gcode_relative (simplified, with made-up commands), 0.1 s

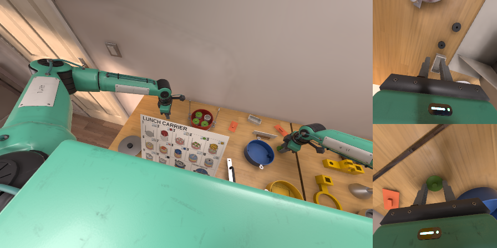R 540 -478 25, 0 0 -100, -92 38 0, 38. L 544 237 121, 0 0 -100, -99 -13 0, 25. Base. Camera 124 16 738, 52 13 -84, 25 -97 0

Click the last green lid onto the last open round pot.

T1 G91 G1 X-0.6 Y0.4 Z-0.5
